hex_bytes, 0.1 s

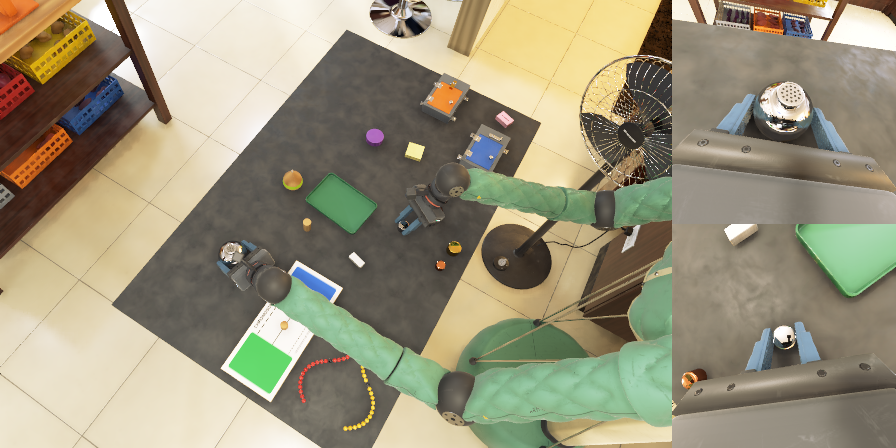R 253 1226 591, -48 85 -23, -44 -1 90, 31. L -218 1229 493, -60 54 59, 70 0 72, 77. Camera 1246, 4 90 43, 100 -5 0

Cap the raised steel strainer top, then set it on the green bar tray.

8308027B6800800800FFF86380C7C880080080064A
